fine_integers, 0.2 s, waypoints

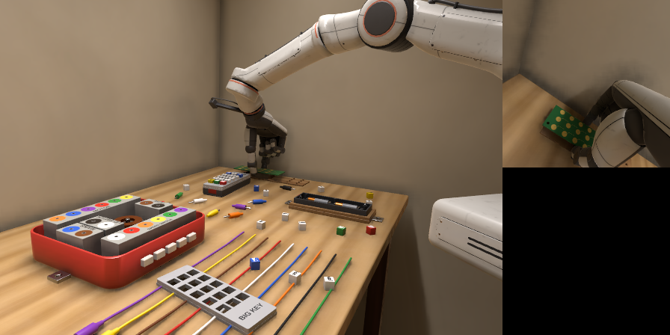R 830 230 31, 2 -2 -100, 66 -75 3, 26, tips 21 33 177, 21 99 178, 9 61 96, -14 57 86, -30 57 78. Base. Camera -249 635 281, 92 -32 -21, -32 -95 3
83021,23040,3110,29104,11068,168,2610,2137,3258,17662,2131,9894,17778,919,6102,9613,-1364,5717,8586,-2975,5730,7761,0,0,0

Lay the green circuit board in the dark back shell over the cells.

81815,22841,4651,29103,11070,153,1142,2193,4277,17501,2234,8968,17585,918,6121,9313,-1368,5815,8287,-2978,5806,7541,-24,7,0
